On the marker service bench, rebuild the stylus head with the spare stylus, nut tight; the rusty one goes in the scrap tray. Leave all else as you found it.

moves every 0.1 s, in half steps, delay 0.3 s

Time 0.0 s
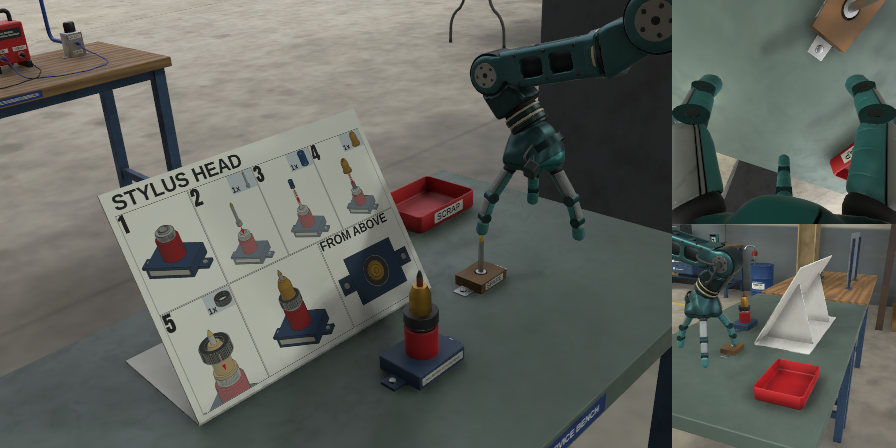C526 R574628520500600500430500572148t500416653i573542653m427542653e609546493

hold
R493492493499504499500t500506500i495497500m505497500
R481482479496508496500t500512500i490494500m510494500
R468468461494516492500t500511500i490494500m510494500
R458454446491522489500t500509500i491495500m509495500e459446494
R455446435491526486500t500506500i491495500m509495500e453438491
R455444432494528486500t500505500i491495500m509495500
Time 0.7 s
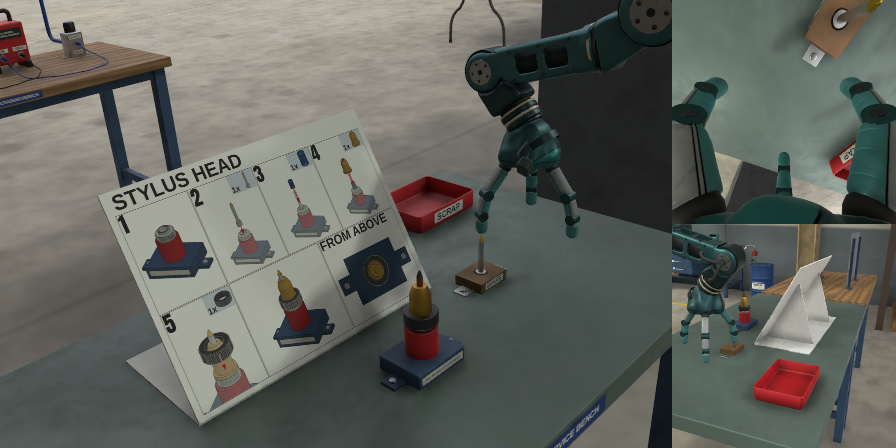C526 R572626517502600498434503575134t500425653i565538653m435538653e607543493

R455446432495530487500t500505500i491495500m509495500
R452448432495530487500t500507500i491495500m509495500
R449454432498530487500t500508500i491495500m510495500
R448460430501530490500t500508500i490494500m510494500
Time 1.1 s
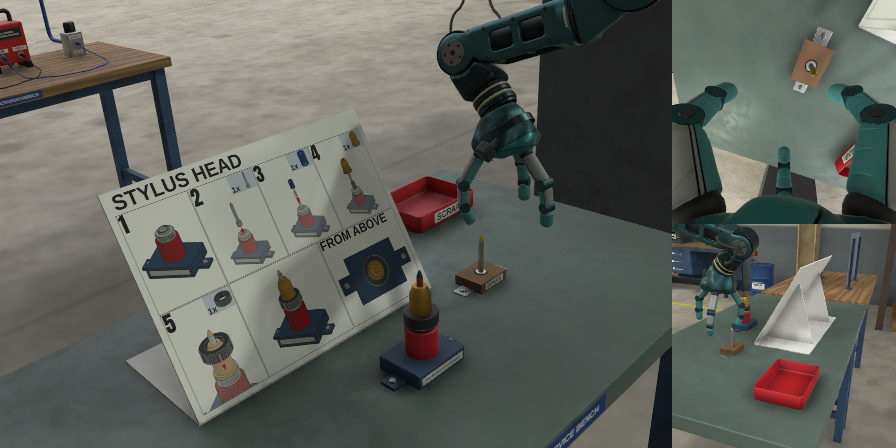C526 R562615503511599492450512586112t500433653i555532653m445532653e597531491

R440462432503530494500t500508500i490494500m510494500e484504462
R439466431506530497500t500508500i490494500m509495500e486522459
R440470429507530498500t500508500i496497500m504497500e496532452
R442470428509530503500t500508500i496498500m504498500e497538451
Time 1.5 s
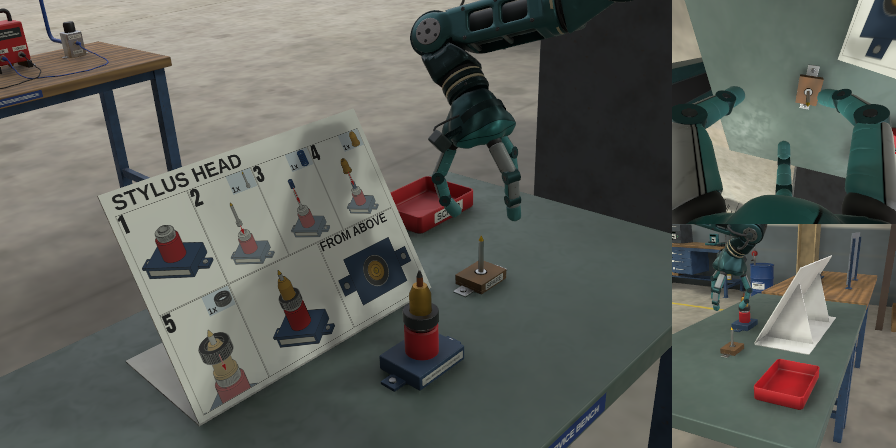C526 R551604488517598489472515595090t500442653i544525653m456525653e591526484

R446472426511530505500t500507500i499499500m501499500
R450470422512530508500t500507499i488493497m512493497
R454468420512530511500t500502500i499499500m501499500
R457464420510530513500t500504499i497498499m503498499
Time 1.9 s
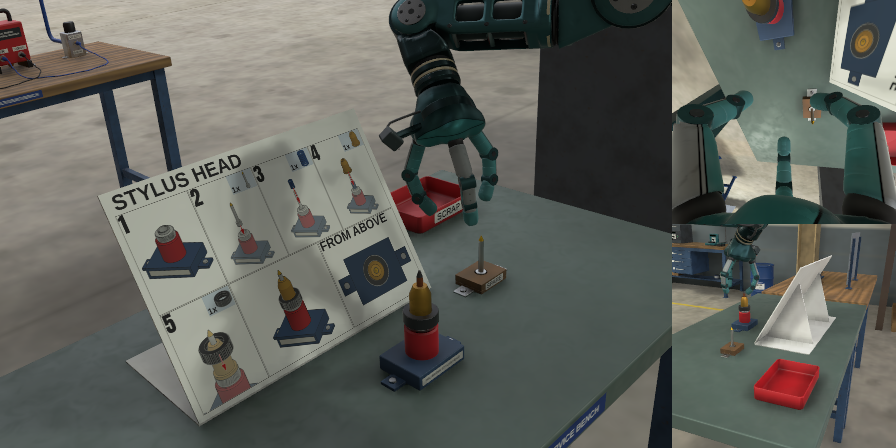C526 R538598472515599492494509599073t500452653i537521653m463522653e590532474

R462466424507528513500t500502500i505503501m495503501
R467468433506524511500
R475474448503518508500
R481480462502514507500
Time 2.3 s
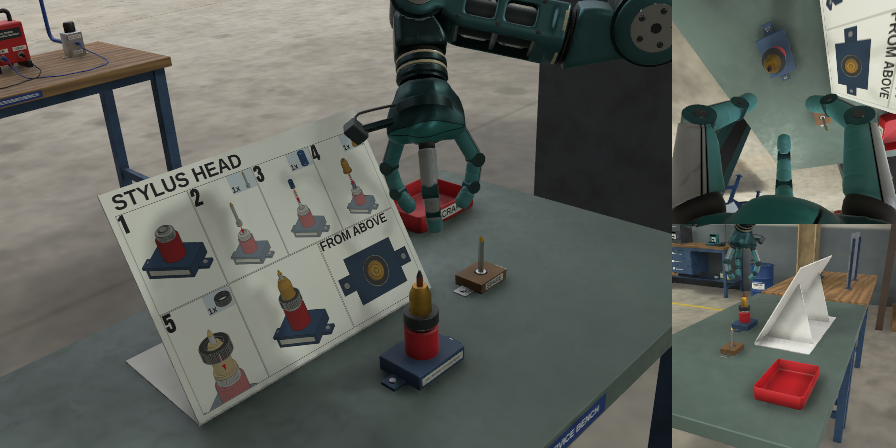C526 R527590456506600498516501599062t500457652i533519652m467519652e591541463

R488490480
R496496493
hold
hold
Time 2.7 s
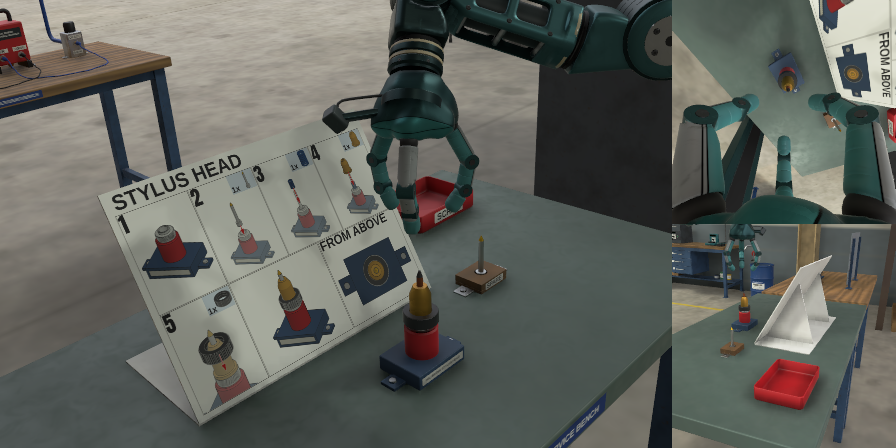C526 R522585445500600500528500596066t500458652i536521653m464521652e591543455

R500502500
R500510500e501512501
R500526500e500528500
R501540501e501542501
R500550500e503546500
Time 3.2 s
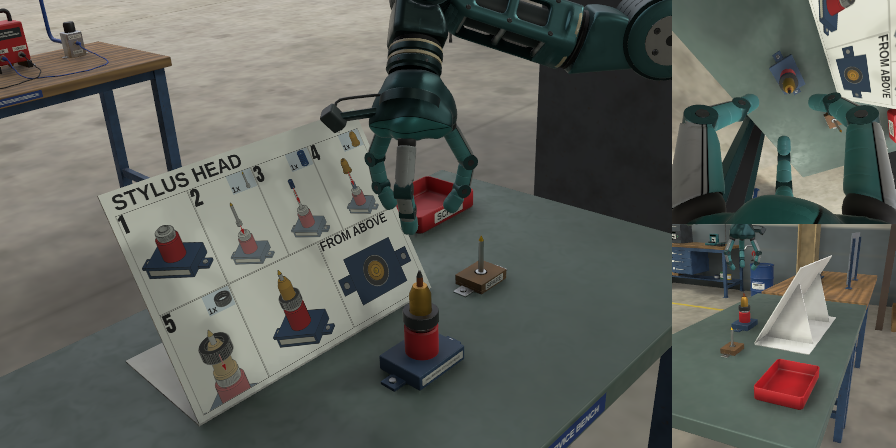C526 R522586445500600500528500596066t500458652i536521653m464521652e591543455

R500552500e503546500
R500548500e503544500
R500544500e501544501
R500542500e500544500
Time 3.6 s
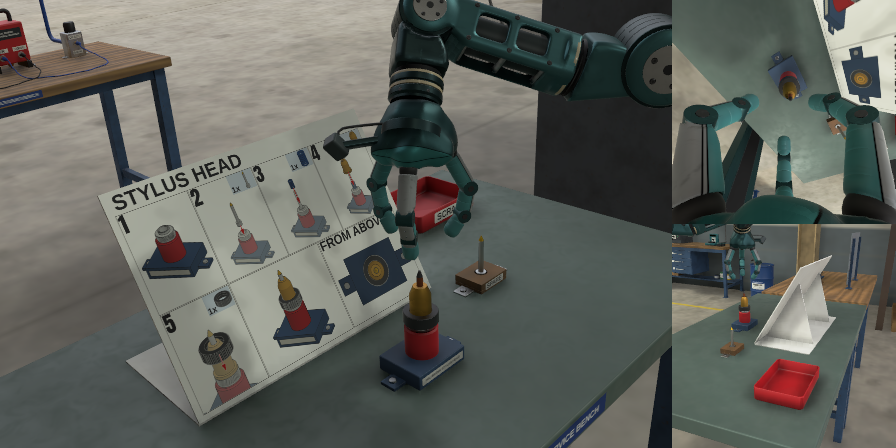C526 R522595445500600500528500596066t500458652i536521653m464521653e591550455

R500538500e500544500
R500528500e499538501
hold
hold
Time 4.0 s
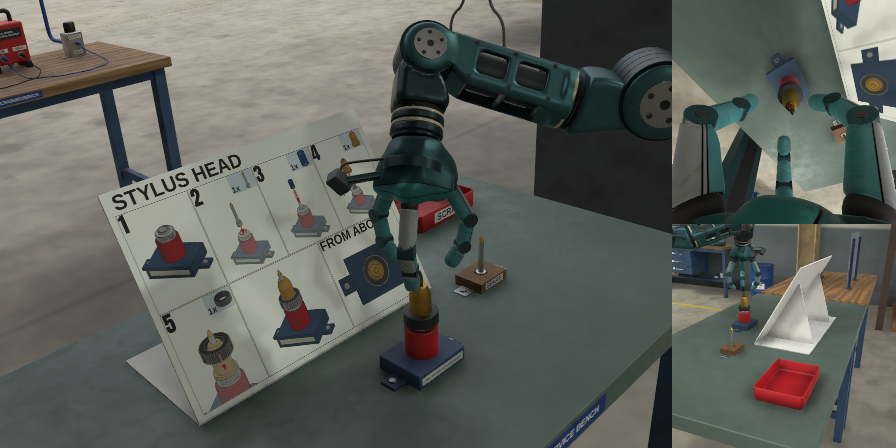C526 R522606445500600500528500596066t500458652i536521653m464521653e591562455

hold
hold
hold
R500506503500514500500
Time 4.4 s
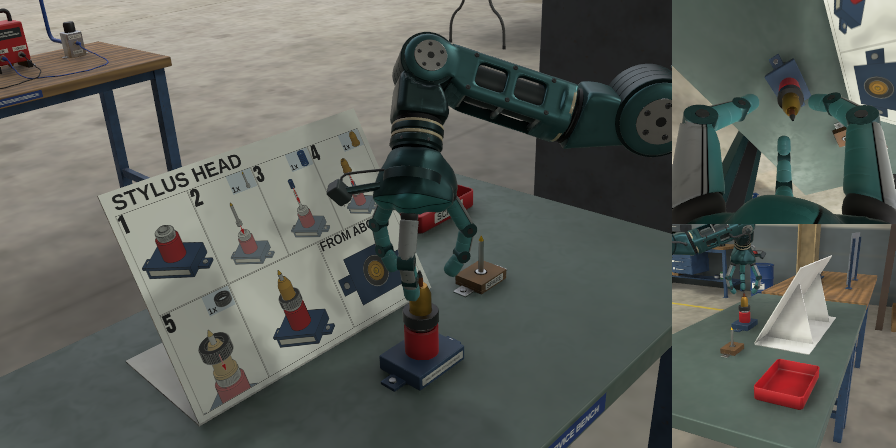C526 R522607445500600500528500596066t500458652i536521653m464521653e591565455

R500512506500526500500
R502514507500532500500
R502514507500536500500t500503500i498499500m502499500
R502516507500538500500t500505500i496498500m504497500
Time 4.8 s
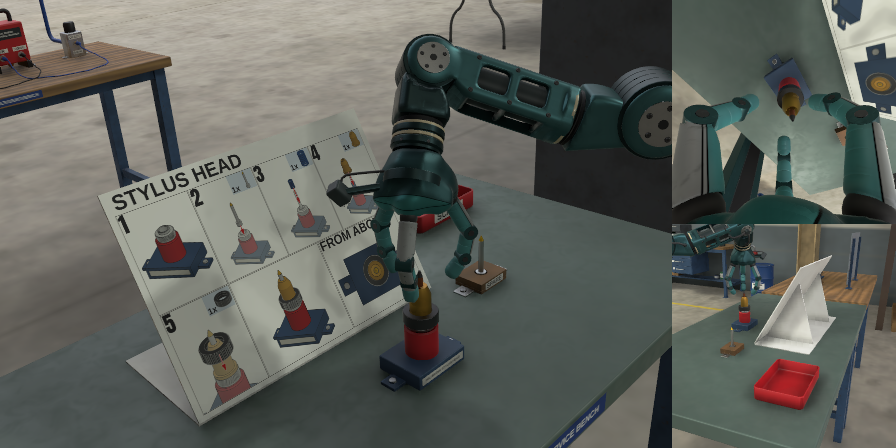C526 R522608445500600500537500593066t500458652i536521653m464521653e592567455

R500518506500538500500
R499518504501538501500t500506499i491495498m509495498
R500518506501536501500t500501500i498499500m501499500
R502518504500536500500
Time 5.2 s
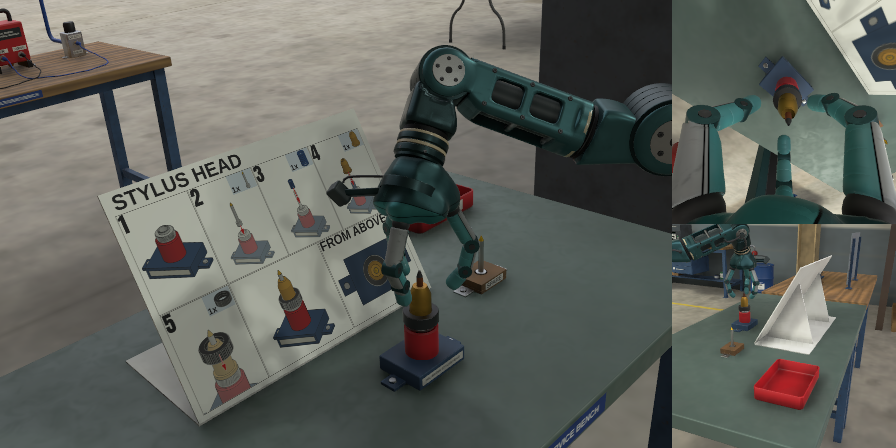C526 R522611447501600500558500581061t500462652i534519653m466519653e595571455

R502520504500538500500
R500520503501538501500
R500522500501536501500
R500522500500536500500
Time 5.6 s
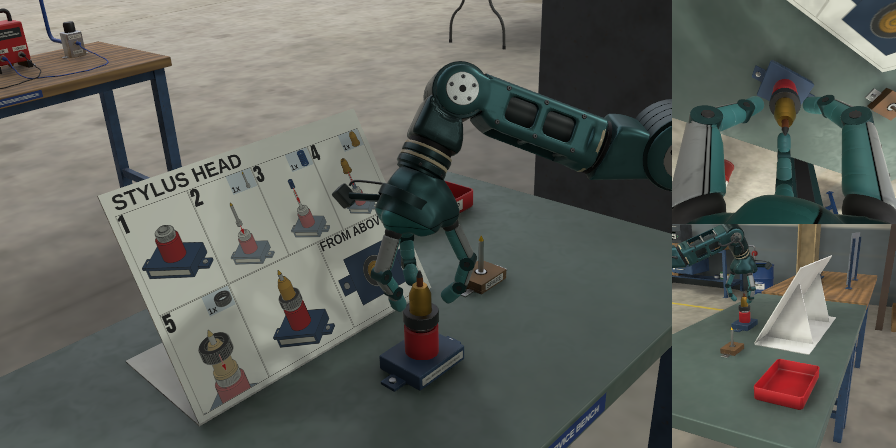C526 R522615448501600500578500562054t500464652i530517652m469518652e599575453

R500524500500536500500t500502500i498499500m502499500
R500522500501534501500t500508500i493496500m507496500
R500518500501528501500t500506500i496498500m504497500
R500508500500516500500t500507498i490494497m510494497
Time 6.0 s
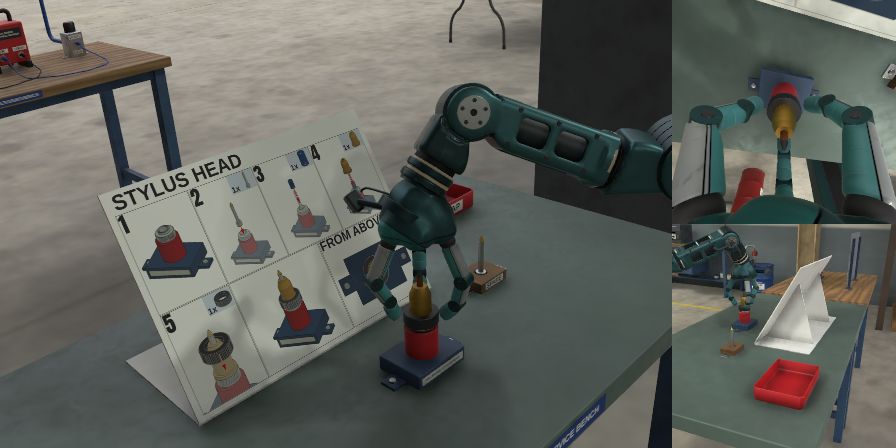C526 R522620448500600500593500538055t500464652i531518652m469518652e602579451

Rt500516494i479488490m521488490
Rt500525488i468482481m532482481
R500500500t500526488i467481480m532481480
hold
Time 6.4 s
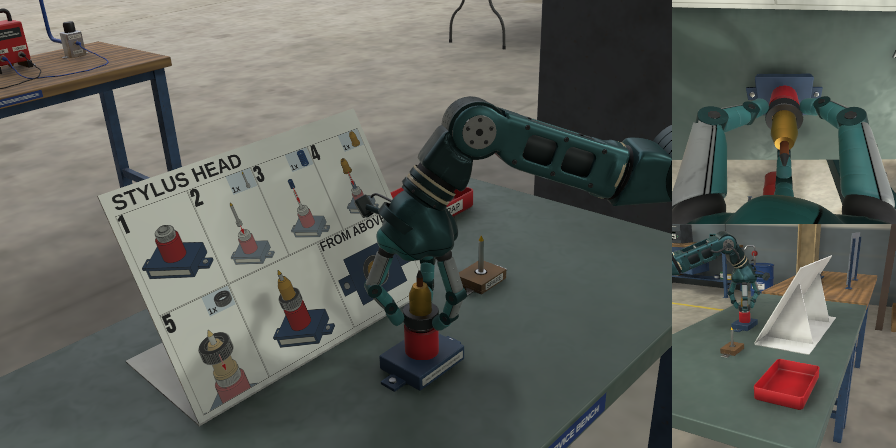C526 R522623448500600500598500522042t500471652i526515652m474515652e603581449

Rt500524489
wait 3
R503498500
hold
hold
R501498499500488500500
R501498499500472500500
R503500500500442500500
R501500501500414500500
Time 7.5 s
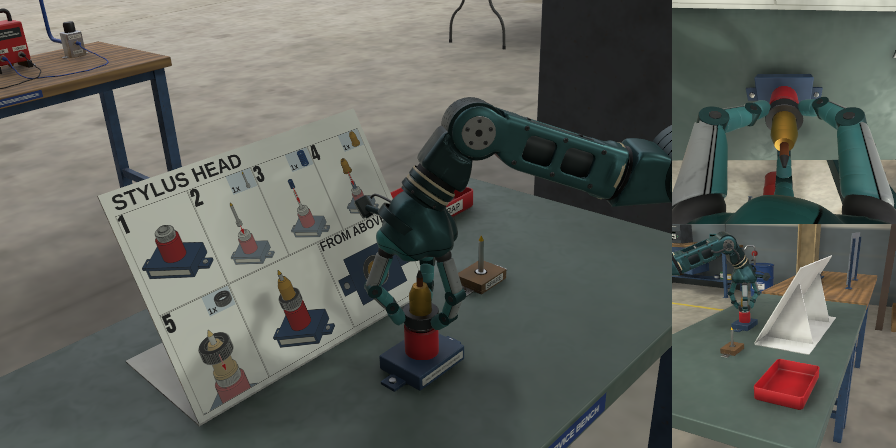C526 R522623448500600500598500522039t500473651i524514651m475514651e604581449

R500500500500398500500
R500500500500396500500t500519492i476486487m523487488
R500500500499396499500t500506498i491495497m508495497
R500500500499404499500t500499500i500500501m500500501
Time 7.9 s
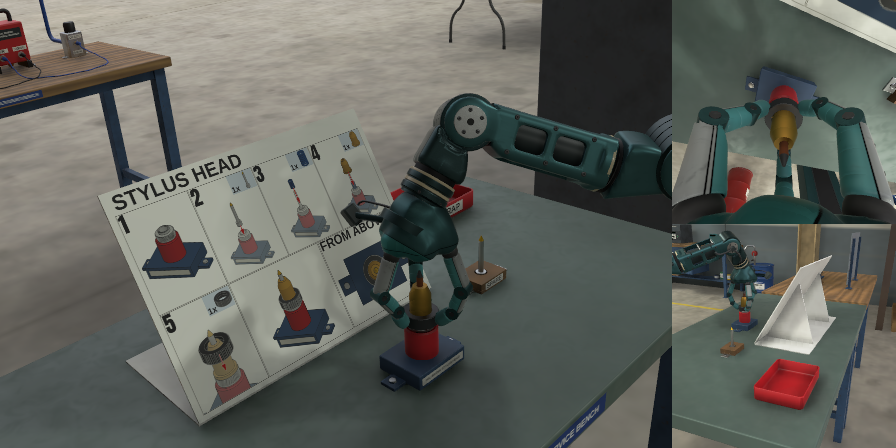C526 R522623448500600501575499566038t500472651i523514651m477514651e599576454

R501500499497438500500t500499500i501500500m499500500
R501500499t500498500i501501500m499501500
Rt500498500i501501499m499501499
Rt500495500i504502499m496502500
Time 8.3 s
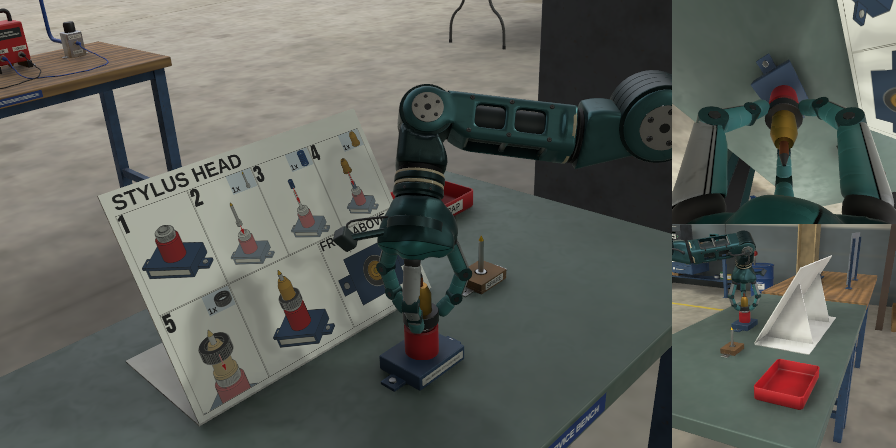C526 R522623448500600501520499598040t500471651i524514652m476514651e591565456

Rt500495501i506503500m495503501
Rt500496501m495503501
R497500503t500497501
hold
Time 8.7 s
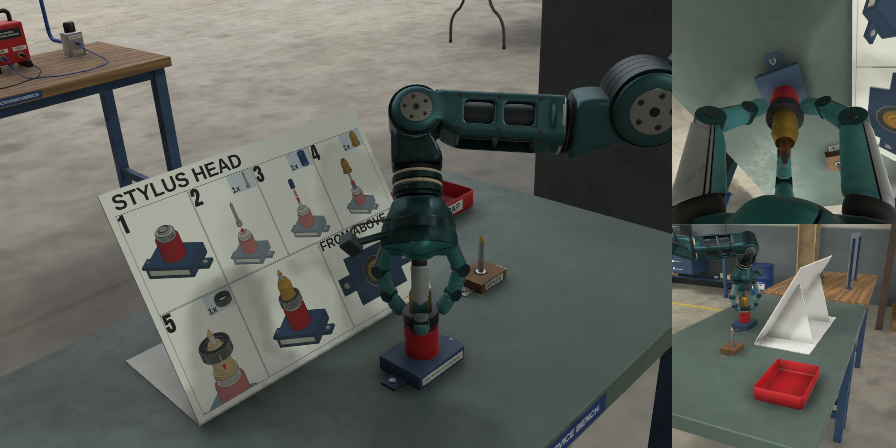C526 R523623448500600500510500600046t500468651i527516652m474515651e590562457

hold
R500500500
hold
hold
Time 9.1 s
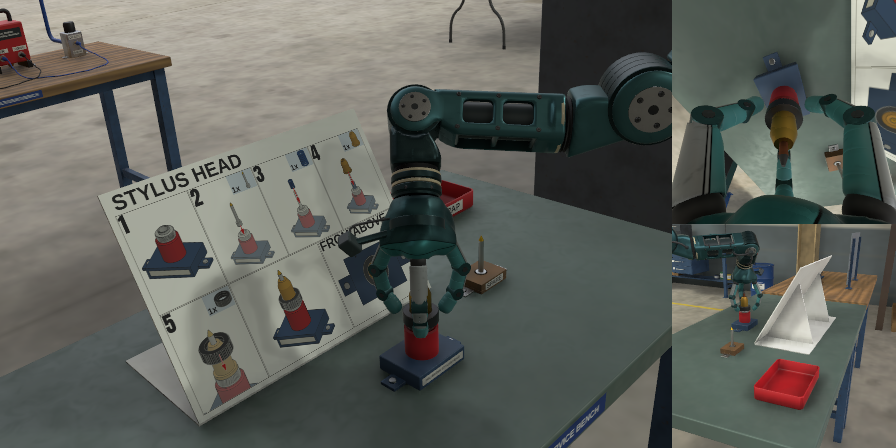C526 R522623448500600500510500599056t500464653i532518652m469518652e589562457

R499500501500540500500
R499500501500580500500
R503502500500600500500
R501500499501608501500t500501500m501500500
R503500497500612500500t500505500i495497500m504498500
R500500497500610500500i491495500
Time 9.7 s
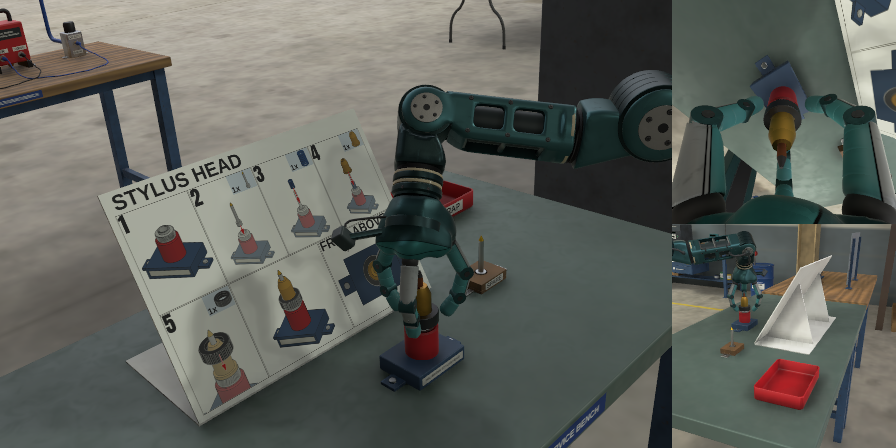C526 R522623448500600500538500593056t500464653i532519652m469518652e594569456

R499500499501578501500t500505500m504498500
R500500497501534501500t500505500i496498500m504498500
R501500499500476500500t500505500i501500500m504498500
R503502500501422499500t500504498i494497498m505497498
